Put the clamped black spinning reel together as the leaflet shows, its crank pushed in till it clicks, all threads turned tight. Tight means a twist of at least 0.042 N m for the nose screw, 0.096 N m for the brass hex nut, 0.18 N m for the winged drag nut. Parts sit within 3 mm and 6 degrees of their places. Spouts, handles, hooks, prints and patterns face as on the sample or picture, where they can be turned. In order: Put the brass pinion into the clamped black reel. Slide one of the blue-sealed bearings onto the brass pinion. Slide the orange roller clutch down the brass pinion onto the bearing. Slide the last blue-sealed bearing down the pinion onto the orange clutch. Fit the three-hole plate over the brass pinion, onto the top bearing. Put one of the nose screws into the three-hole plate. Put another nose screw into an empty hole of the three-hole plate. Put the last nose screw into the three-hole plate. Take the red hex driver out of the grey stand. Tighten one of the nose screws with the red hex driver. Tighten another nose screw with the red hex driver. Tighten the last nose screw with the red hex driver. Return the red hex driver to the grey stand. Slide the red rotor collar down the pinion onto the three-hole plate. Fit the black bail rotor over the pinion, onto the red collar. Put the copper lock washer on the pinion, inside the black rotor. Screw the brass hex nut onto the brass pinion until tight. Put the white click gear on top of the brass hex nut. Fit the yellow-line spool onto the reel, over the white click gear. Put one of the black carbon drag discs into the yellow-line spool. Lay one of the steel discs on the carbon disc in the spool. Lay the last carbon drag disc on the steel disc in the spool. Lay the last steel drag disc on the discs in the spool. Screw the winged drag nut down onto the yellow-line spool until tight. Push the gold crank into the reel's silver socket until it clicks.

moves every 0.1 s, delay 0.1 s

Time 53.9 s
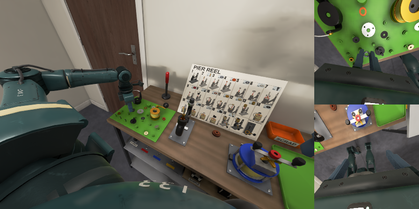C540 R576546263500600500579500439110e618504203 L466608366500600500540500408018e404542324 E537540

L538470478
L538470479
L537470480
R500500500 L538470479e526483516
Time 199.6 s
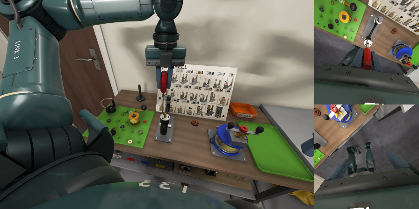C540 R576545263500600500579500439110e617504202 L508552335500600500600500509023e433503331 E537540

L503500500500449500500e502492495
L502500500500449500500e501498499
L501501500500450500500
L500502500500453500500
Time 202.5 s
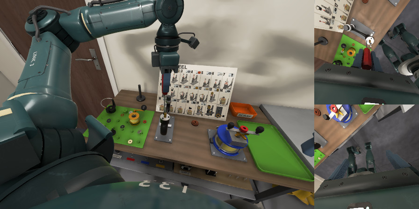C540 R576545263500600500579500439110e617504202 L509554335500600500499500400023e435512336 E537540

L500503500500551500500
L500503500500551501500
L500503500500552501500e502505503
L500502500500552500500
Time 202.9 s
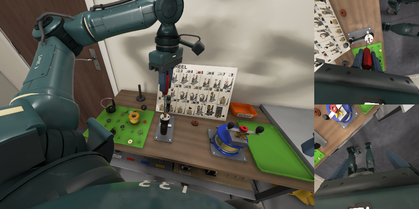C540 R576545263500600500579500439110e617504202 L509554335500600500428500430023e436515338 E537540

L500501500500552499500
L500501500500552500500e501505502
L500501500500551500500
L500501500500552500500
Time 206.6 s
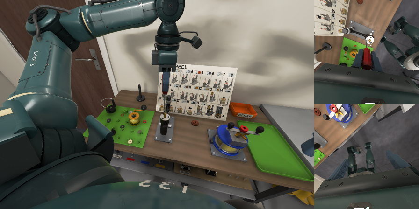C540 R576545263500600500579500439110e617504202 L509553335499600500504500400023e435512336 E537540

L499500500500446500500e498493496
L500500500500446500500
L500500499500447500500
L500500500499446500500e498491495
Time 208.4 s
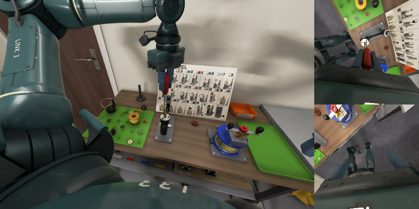C540 R576545263500600500579500439110e617504202 L509554335500600499577500564023e434502331 E537540

L500505500500522500500e500503501
L500502500501542500500e500505503
L500502500501552500500
L500502501500554500500
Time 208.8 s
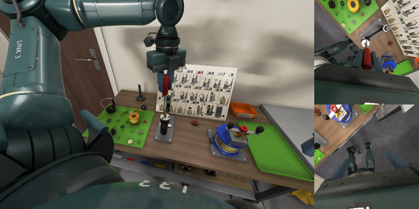C540 R576545263500600500579500439110e617504202 L509555334500600500593500536023e434504331 E537540

L500502501500554500500e500508504
L500502501500554500500
L500502501501554500500
L500502501500555500500e500507504
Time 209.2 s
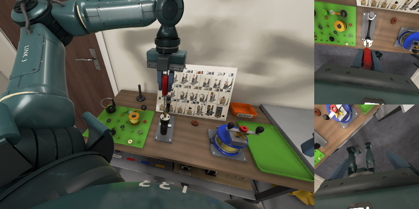C540 R576545263500600500579500439110e617504202 L509555335500600499590500457023e434507334 E537540

L500502501500555500500
L500502501501554500500
L500502500501554500500e500508504
L500502501500554499500
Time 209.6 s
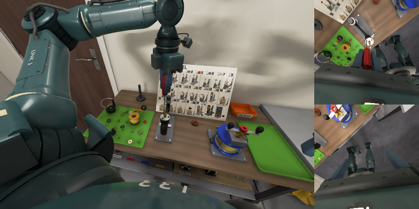C540 R576545263500600500579500439110e617504202 L509555335500600499530500405023e435511336 E537540

L500502501500554500500e500506503
L500502500500554500500
L500502500501554500500
L500502500500554500500e501507503
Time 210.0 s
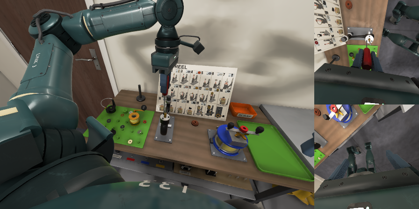C540 R576545263500600500579500439110e617504202 L509555335500600499451499413023e435514337 E537540

L500502500500555500500
L500502500500555500500e501507503
L500502500500554500500
L500502500500554500500e501505502
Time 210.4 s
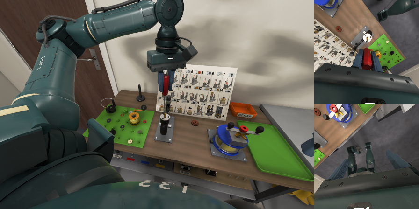C540 R576545263500600500579500439110e617504202 L509555335500600500403499476023e436517338 E537540

L500502500500554500500
L500502500500554500500
L500502500500554500500e501505502
L500502500500554500500
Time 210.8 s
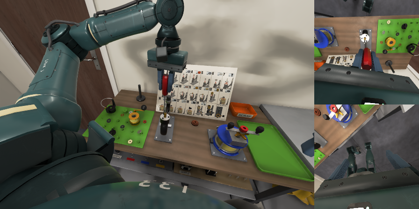C540 R576545263500600500579500439110e617504202 L509555334500600500416500555023e437519340 E537540

L500502500500554500500
L499502500499550500500e500506502
L499502500499531500500
L500502500500511500500
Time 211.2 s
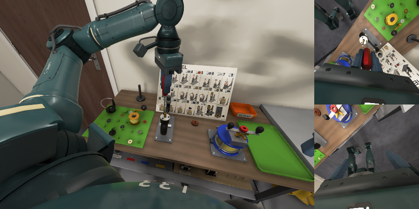C540 R576545263500600500579500439110e617504202 L509555334500600500480500598023e437522340 E537540

L500502500
hold
hold
L500499500
L500496500
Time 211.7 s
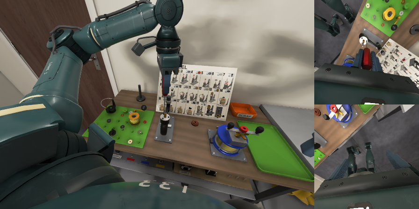C540 R576546263500600500579500439110e617504202 L509555334500600500490500600023e437522340 E537540

L500495500
L500495500
hold
L500499500500496500500
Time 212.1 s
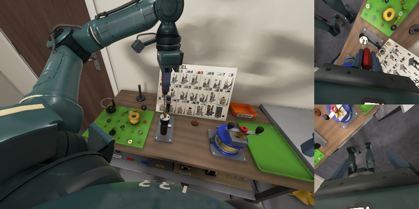C540 R576545263500600500579500439110e617504202 L509553334500600500490500599023e438521340 E537540

L500500500500477500500
L500500500500458500500e498495498
L500500501500449500500
L500500500500447500500e498493497
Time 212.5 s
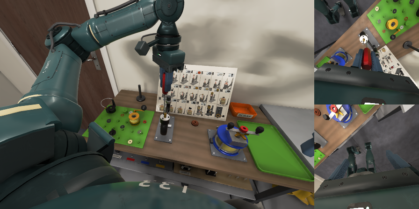C540 R576545263500600500579500439110e617504202 L509553334500600500449500586023e437520340 E537540

L500500500500446500500
L500500500500446500500
L500500500500446500500e498493497
L500500500499446500500
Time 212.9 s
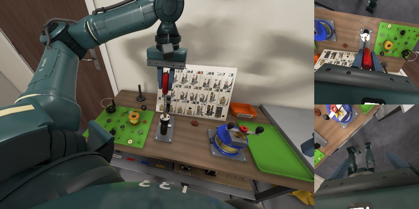C540 R576545263500600500579500439110e617504202 L509553334500600500402500521023e437518339 E537540

L500499500500447500500
L499500501500447500500e498493496
L499500500500446500500
L500499500500446500500
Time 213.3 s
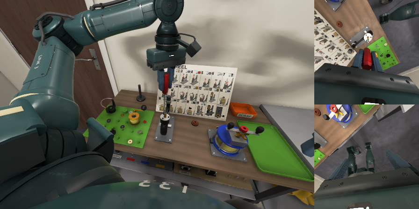C540 R576545263500600500579500439110e617504202 L509553335500600500418500443023e435515337 E537540

L500500500499447500500e498492496
L500500500499447500500
L500500500500447500500
L500500500500447500500e499493496
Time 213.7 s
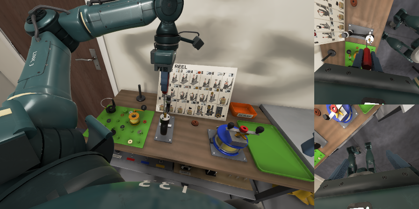C540 R576545263500600500579500439110e617504202 L509553335500600499485499401023e435512336 E537540

L500500500500446500500
L500499500500446500500
L500500499499446500500e499492496
L500500500499446500500
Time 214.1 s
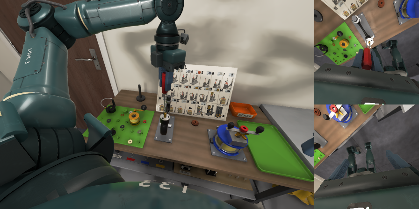C540 R576545263500600500579500439110e617504202 L509553335500600500562500422023e434509334 E537540

L500500500500446500500e500491495
L500500500500447500500
L500499499500447500500e500490494
L500500500499446500500
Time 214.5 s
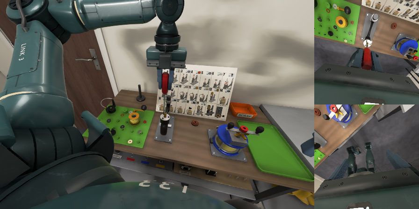C540 R576545263500600500579500439110e617504202 L509553335500600500600500492023e434505332 E537540

L500500500500446500500e500490494
L500500500500450500500
L500499500500469500500
hold
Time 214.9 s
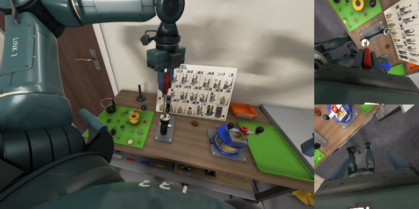C540 R576545263500600500579500439110e617504202 L509553334500600500578500562023e434501330 E537540

L500500500
L500500500500500500500
hold
L500500500
hold
L500501500
L500505500
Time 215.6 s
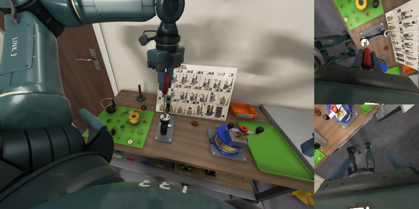C540 R576545263500600500579500439110e617504202 L509553335500600500576500565023e434501330 E537540

L500507500500504500500
L500505500500522500500e500503502
L500502500500542500500e500506504
L500501500500552500500
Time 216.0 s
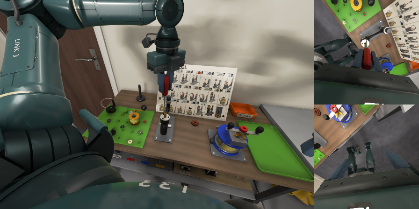C540 R576545263500600500579500439110e617504202 L509555334500600500589500546023e434502330 E537540

L500501501500554500500
L499501501500554500500e500508504
L499501500501554500500
L500501500501554500500
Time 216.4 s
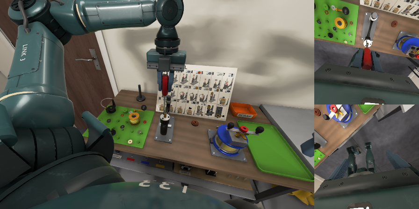C540 R576545263500600500579500439110e617504202 L509555335500600499594500466023e434506333 E537540

L500501501500553500500e500507504
L500501501500553500500
L500501500501554500500
L500501501501553500500e501507504
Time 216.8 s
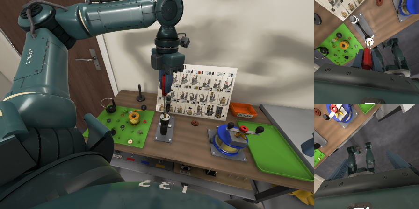C540 R576545263500600500579500439110e617504202 L509555335500600499539499408023e434509335 E537540

L500501501500553500500
L500501501500554500500
L500501500501554500500e500505502
L500501500501554500500
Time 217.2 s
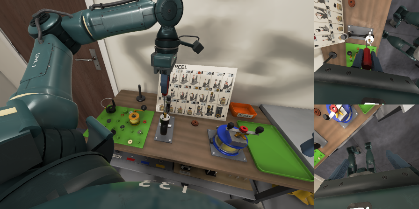C540 R576546263500600500579500439110e617504202 L509555335500600499460499408023e435513337 E537540

L500501500501553500500
L500501501500553500500e501506503
L500501501500553500500
L500501500500553500500
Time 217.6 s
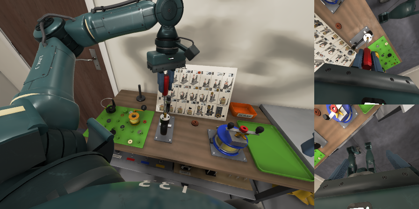C540 R576545263500600500579500439110e617504202 L509555335500600499406499466023e435515338 E537540

L500501500500554499500e501505502
L500501500500554499500
L500501500501554500500
L500501500500554500500e502505502
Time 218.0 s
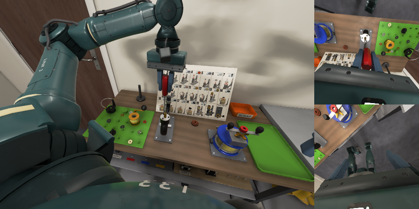C540 R576546263500600500579500439110e617504202 L509555335500600499411500546023e436518339 E537540

L500501500500554500500
L500501499500554500500
L500501500500550500500e501505502
L500501500500531500500
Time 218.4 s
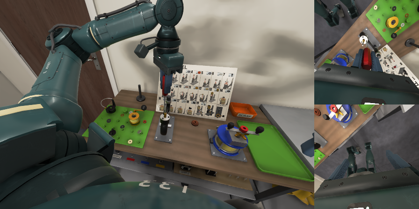C540 R576545263500600500579500439110e617504202 L509555334500600500472500596023e437521340 E537540

hold
hold
hold
L500499500
L500496500
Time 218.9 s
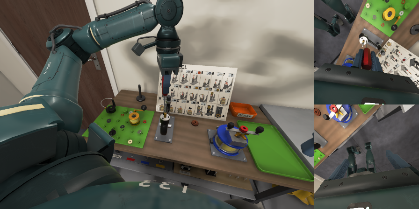C540 R576545263500600500579500439110e617504202 L509555334500600500490500600023e437521340 E537540

L500494500
L500495500500500500500
hold
L500499500500496500500
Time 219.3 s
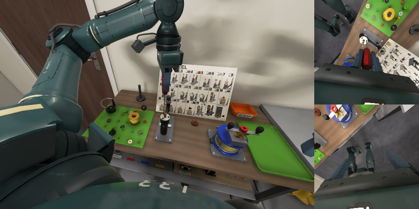C540 R576545263500600500579500439110e617504202 L509554334500600499490500599023e437521340 E537540

L500499500500477500500
L500500500500457500500e498493497
L500500500500449500500
L500500500500447500500
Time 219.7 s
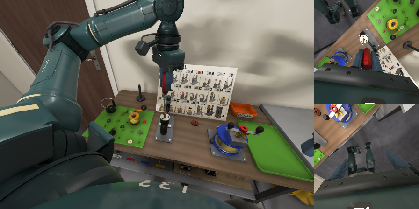C540 R576545263500600500579500439110e617504202 L509553335500600500448500585023e437519340 E537540

L500500500500447500500e498493497
L500500500500446500500
L500500500500446500500
L500500500500446500500e498494497
